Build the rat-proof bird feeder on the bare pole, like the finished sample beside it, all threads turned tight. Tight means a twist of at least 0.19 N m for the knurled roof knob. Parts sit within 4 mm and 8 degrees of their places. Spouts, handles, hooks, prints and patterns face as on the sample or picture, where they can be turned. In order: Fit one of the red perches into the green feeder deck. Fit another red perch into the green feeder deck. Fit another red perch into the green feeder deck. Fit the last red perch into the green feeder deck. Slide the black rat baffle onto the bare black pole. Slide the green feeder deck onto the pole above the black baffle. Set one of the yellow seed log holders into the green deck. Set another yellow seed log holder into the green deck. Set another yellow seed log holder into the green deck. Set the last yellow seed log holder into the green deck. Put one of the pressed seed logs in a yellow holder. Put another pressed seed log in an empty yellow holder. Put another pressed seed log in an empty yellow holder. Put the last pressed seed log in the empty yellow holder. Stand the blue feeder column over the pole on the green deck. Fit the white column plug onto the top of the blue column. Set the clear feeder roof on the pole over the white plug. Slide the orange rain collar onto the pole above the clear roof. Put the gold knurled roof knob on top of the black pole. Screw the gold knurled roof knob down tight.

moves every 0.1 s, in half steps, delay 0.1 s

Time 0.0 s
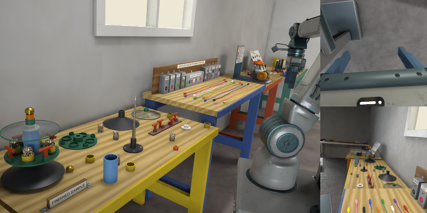C517 R649558551499600500529500596110e643495462

hold
B504500496
B515500485
B530499469
B545498453
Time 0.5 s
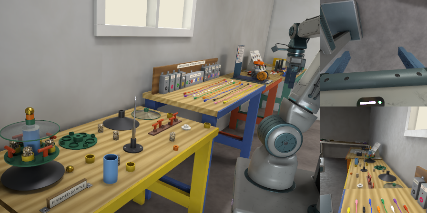C517 R648558551499600501531500595110e641495463

R497500500 B556497442
R500500500 B563496436
R500500500 B565496434
B564496436
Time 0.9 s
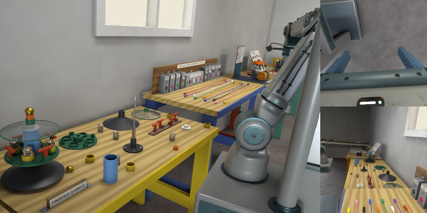C517 R643558553500600501546500589110e624495466

B557497444
B547498453
B533499467
R503500499 B518499482
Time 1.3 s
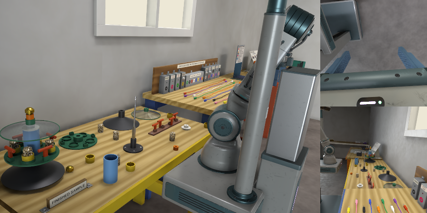C517 R637558556500600501559500581110e604495474

hold
hold
R500500500
hold
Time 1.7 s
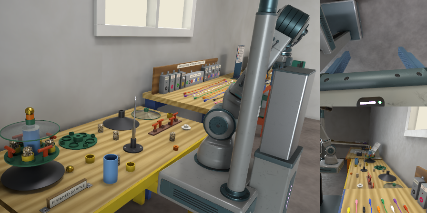C517 R637558556500600501561500580110e601495476

hold
hold
R497500501 B500500500
R488496504500502500500
R474494508500506500500
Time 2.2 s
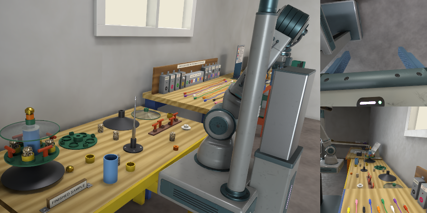C517 R637558556500600501561500580110e601495476

R444510517500512500500
R413534526500518500460
R393556532500526500460
R387564534500532500460
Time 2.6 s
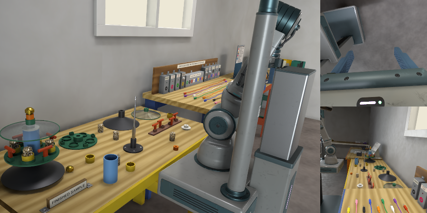C517 R624561560500600501568500573077e595492477

R387568534500538500460
R387570534500540500474
R386568532502544501500
R386564532502546501500
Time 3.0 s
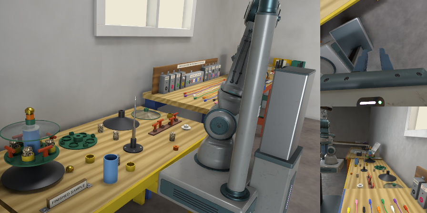C517 R604573566500600500583500556027e582488485

R386560532502548501500
R386558532502548501500
R384556531502550501500
R380554530499550502500
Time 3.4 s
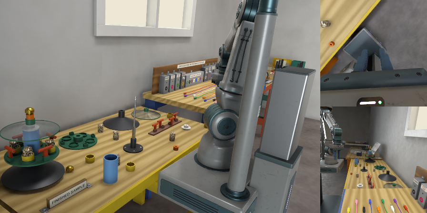C517 R579587573500600501597499523027e577488493

R378552531499550502500
R378550531501550503500
R375546528502548501500
R373544527502546501500
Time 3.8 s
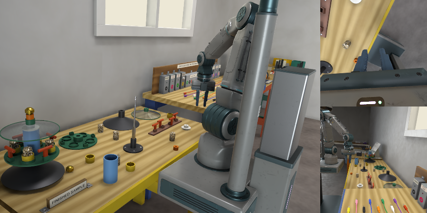C517 R555598579500600501599500488027e582492507

R373544527500544500500e464528589
R372546529499542502500e457534591
R375548528501538503500e462544597
R379550527502534501500e471556600
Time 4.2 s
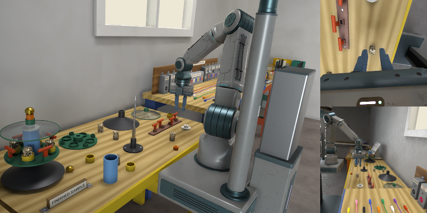C517 R532606584500600500593500463027e576497525

R396550522502526501500e468554589
R417548517501520503500e468550570
R450540511501512503500e482536547
R477530505e496528530
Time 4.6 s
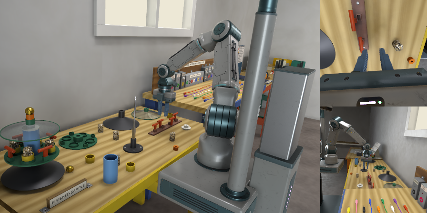C517 R511616588500600500584500446027e569508543

R493516502e501514515
hold
hold
hold
R492502506
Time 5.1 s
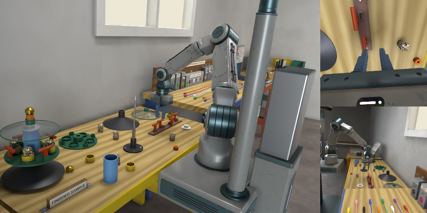C517 R508620589499600500583501444027e569512547

R484508511
R476516515
R476524515e492530531
R481532513499500502500e501538536
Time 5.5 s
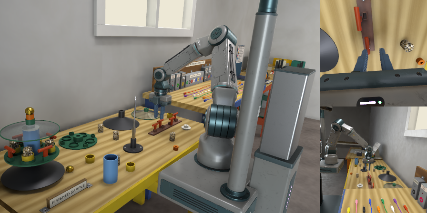C517 R506622591499600500583501444027e567514550

R489538509e502536532
R494540504
R496538499
R500530500
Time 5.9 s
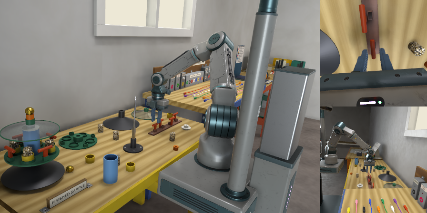C517 R503629593499600500583501444027e567520556

R502520501
hold
hold
hold
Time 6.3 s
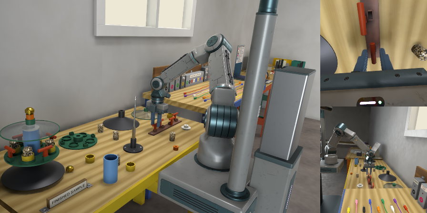C517 R503634593499600500583501444027e566523558

R500500500500500500474
hold
hold
hold
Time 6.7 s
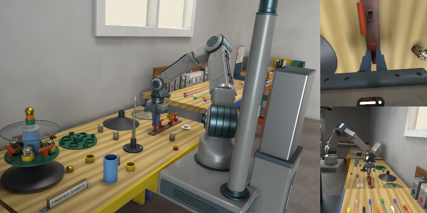C517 R503634593499600500583501444010e566522558

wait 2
R500484500
R500466500
R489442496500492500500
R472432489500482500500
R440438478500470500500
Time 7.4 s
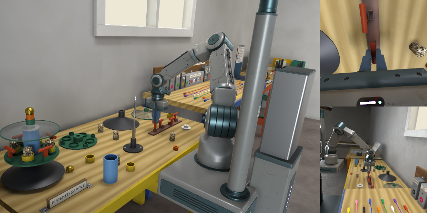C517 R502628592499600500584501445010e567520555

R414454467500460500500
R393478460500450500500
R387494458500446500500
R387504458500442500500
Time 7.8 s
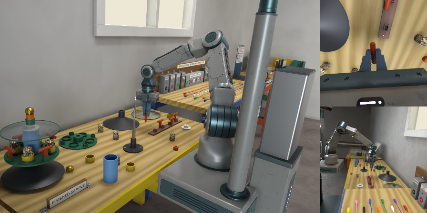C517 R487618587499600500595501469010e560519555

R389506459500440500500
R390508457502438501500
R390508457502438501500
R391510455501440503500
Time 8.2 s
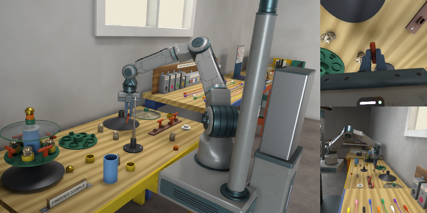C517 R467619579499600499600501504010e545527559

R391510455499442502500
R391512455500448500500
R392516456502454501500
R410524462502464501500
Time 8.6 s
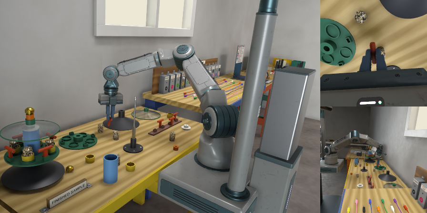C517 R443621569499600499588501548010e528537560

R432532471501474503500
R461534485499486502500
R485528495500494500500
R498516499500498500500
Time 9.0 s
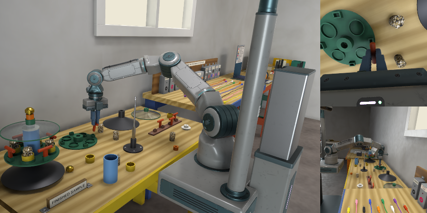C517 R429626563499600500577501564010e514546558

hold
hold
hold
hold
R502494501
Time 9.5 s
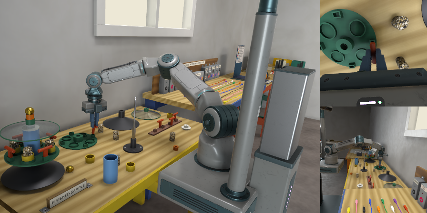C517 R428629563499600499576501565010e514547558

R499488502
R497490501501500498500
R494496500
R490500499
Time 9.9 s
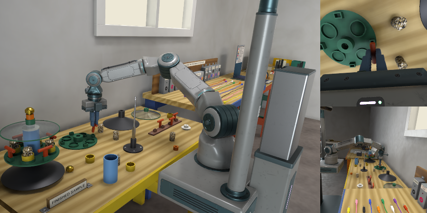C517 R428627563499600500576501565010e514546558

R487500500500502500500
R490500499
R494500498
hold
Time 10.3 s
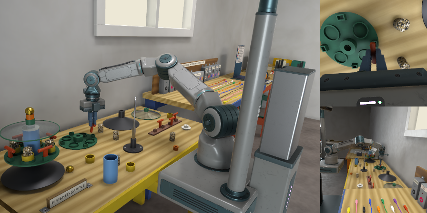C517 R425628563500600500577500564010e511547557

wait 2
R500502500
R499508502
R499512502
R500512500
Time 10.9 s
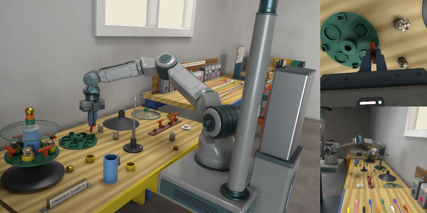C517 R425628563500600500577500564010e511548557

R501512498
R500512500
R500512500
R500512500
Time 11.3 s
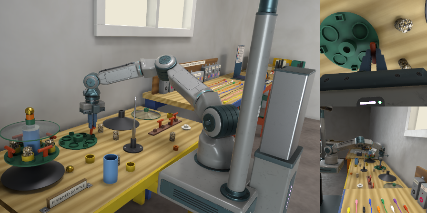C517 R425630563500600500577500564010e511549557

R500512500
R500512500
R500512500
hold
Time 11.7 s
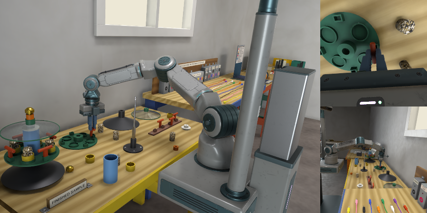C517 R425633563500600500577500564010e510550557

R500504500
hold
hold
R500492500
R502484501
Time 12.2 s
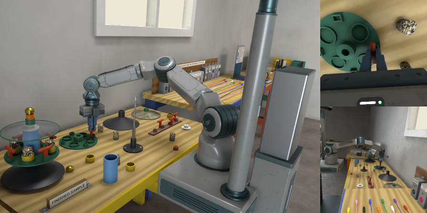C517 R425634563500600500577500564010e510551557

R502476501501500498500
R504476501504500495500
R503482503506500487500
R507490504510500482500
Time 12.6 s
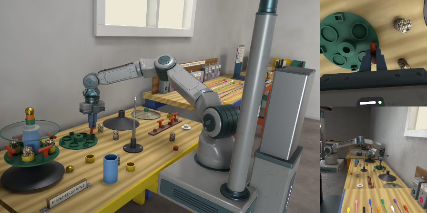C517 R426630563502600501577498564010e510549557

R507498504510500482500
R508500503509500486500
R504500501505500491500
hold
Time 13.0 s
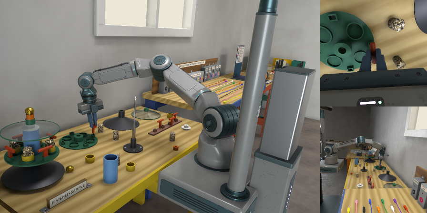C517 R427629564513599507576486564010e505549553

hold
hold
R500502500
R499504502
R499508502
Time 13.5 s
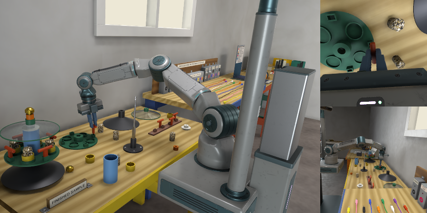C517 R427630564514599508575485564010e504549552

R499510502
R500512500
R500512500
R500512500
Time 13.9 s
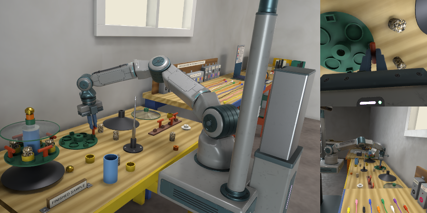C517 R427631564514599508575485564010e504550552

R500512500
R500514500
R502514501
R502514501
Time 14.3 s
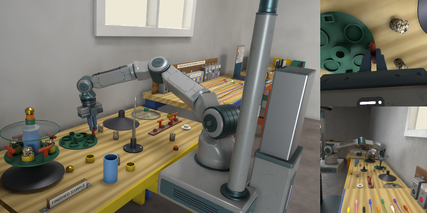C517 R427634564514599508575485564010e504551553

R500512500
R500516500
hold
hold
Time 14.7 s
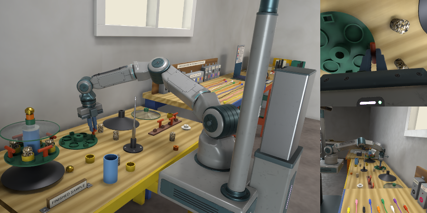C517 R427634564514599508576484564010e503552553

R502518501
R502520501
R502522501
R500524500
hold
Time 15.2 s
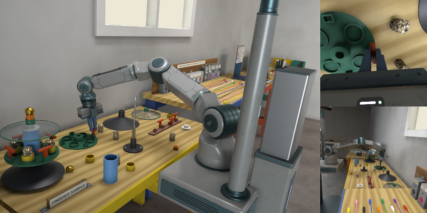C517 R427634564513599508576485564010e503552553

R500526500
hold
hold
R497514497487500513500
R495504496479500525517
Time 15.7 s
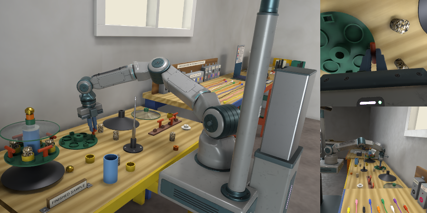C517 R427634564513599508576484564010e503552552

R494502494480500523500
R495500496490500511500
R497498497
R500496500499500502500
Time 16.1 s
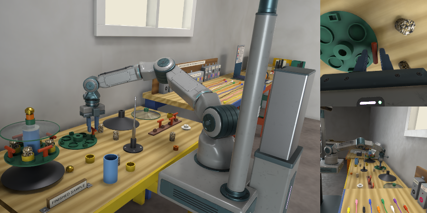C517 R426635563502600498577500564027e510552557

R500482500
R504462501
R520436503500506500500
R543420504500514500500
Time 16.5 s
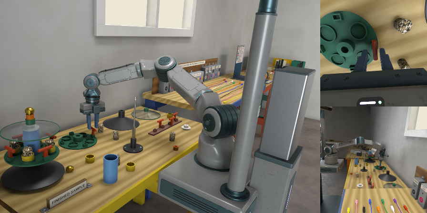C517 R426630563501600498577500564027e511550557

R577416504500522500500e577416502
R602426504500526500500
R621440504500532500500
R627450504500536500500
